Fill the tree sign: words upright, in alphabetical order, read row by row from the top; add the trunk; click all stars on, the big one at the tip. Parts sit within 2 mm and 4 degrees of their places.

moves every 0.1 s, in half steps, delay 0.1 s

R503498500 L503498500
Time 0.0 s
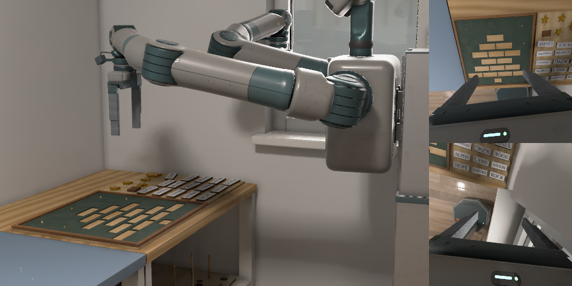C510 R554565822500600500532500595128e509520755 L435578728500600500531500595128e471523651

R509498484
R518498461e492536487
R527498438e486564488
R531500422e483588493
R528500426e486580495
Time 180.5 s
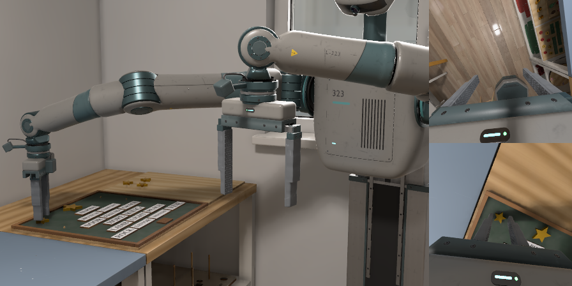C510 R376636707500600500511500599042e453543678 L519578538500600500422500562128e603523545

R503498500500500500460
R503498500500500500476
hold
hold
R503500500
R504504498
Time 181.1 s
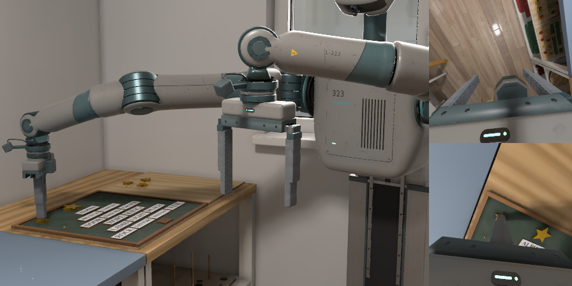C510 R376637707500600500511500599000e453544678 L519578538500600500422500562128e603523545

R504512498
R504520498
R503522500
R503528500
hold
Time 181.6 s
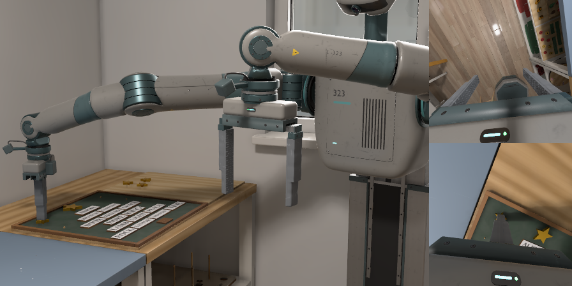C510 R376638707500600500511500599000e452545679 L520578538500600500422500562128e603523545

hold
R503512500e498504503
R503498500
R503490500
R503484500
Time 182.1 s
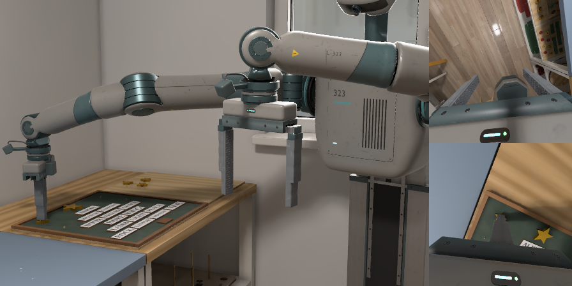C510 R376638707500600500511500599000e452545679 L519578538500600500422500562128e603523545

R503482500
hold
hold
hold
hold
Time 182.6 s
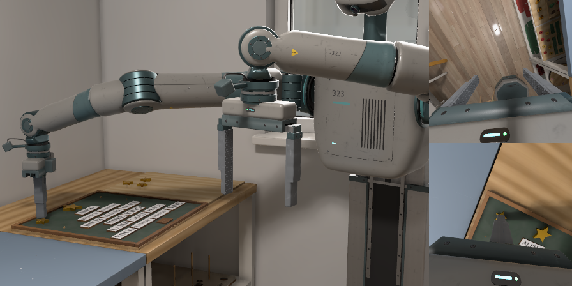C510 R376636706500600500511500599000e453543678 L519578538500600500422500562128e604523545

hold
R512490518500504500540
R522482535500510500540
R538478567500518500540
R552480593500526500514e500466510
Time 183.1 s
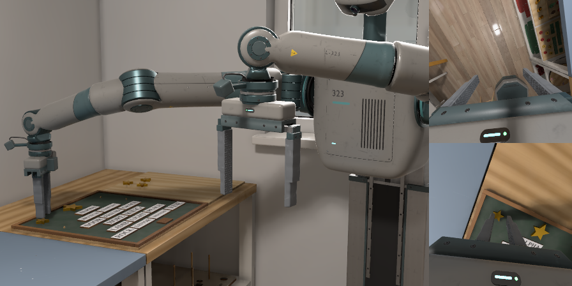C510 R378635709500600500514500599043e453542678 L519578538500600500422500562128e603523545

R565484620500534500500
R575488637500538500500
R580492646500540500500e489476539
R583494650500542500500e488478548
R585496649500542500500e484482560
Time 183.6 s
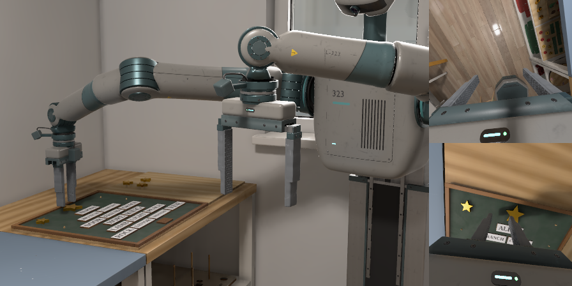C510 R390633733500600500536500593048e452535682 L519578539500600500422500562128e603523545

R584496651501542498500e483488569
R584496651501542498500
R584496651501542498500
R583498650500542500500
R583498650502542501500e487504591
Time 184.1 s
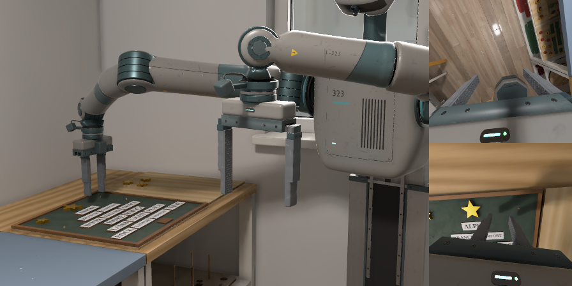C510 R406632762500600500561500579048e449532695 L519578538500600500422500562128e603523545

R583498650502542501500e489504598
R584496651503542500500e492508605
R584498651501542498500e496514610
R583500650500540500500e500518613
R577504641500538500500e504522611
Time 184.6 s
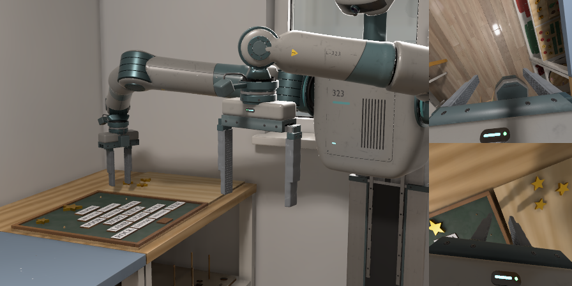C510 R422632792500600500581500559048e447532715 L519578538500600500422500562128e603523545

R570506626500534500500e509520602
R557508602500528500500
R546510580502522501500
R532508555502516501500
R522506535502510501500
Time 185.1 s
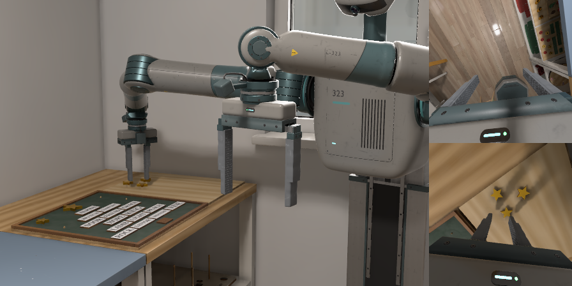C510 R434634813500600500591500541048e448536735 L519578539500600500422500562128e603523545

R512502518
hold
hold
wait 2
R500506503
R500514503500502500500
